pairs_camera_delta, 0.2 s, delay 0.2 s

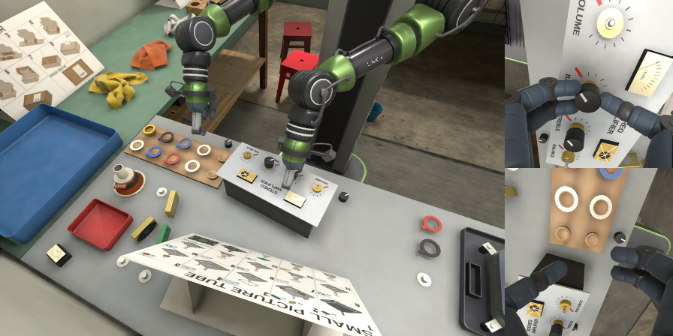R -131 -118 754, 4 58 81, 13 -81 58, 44, tips 0 -31 129, 12 30 131, -12 30 131. L 105 18 688, 6 54 84, -38 79 -48, 17, tips 0 18 129, 12 -16 130, -12 -16 130. Base. Camera 703, -4 -58 -81

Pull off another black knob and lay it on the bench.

R: position x=+0 y=+0 z=+0 grip=+1 thumb thumb_x=+0 thumb_y=+0 thumb_z=+0 middle middle_x=+0 middle_y=+1 middle_z=+0 | L: position x=-1 y=-2 z=-5 rotation rx=-0.5 ry=+0.0 rz=+0.1 grip=-17 thumb thumb_x=+0 thumb_y=-19 thumb_z=-12 index index_x=+0 index_y=+14 index_z=-7 middle middle_x=+0 middle_y=+13 middle_z=-7 | base forward=+0 left=+0 turn_left=+0.0
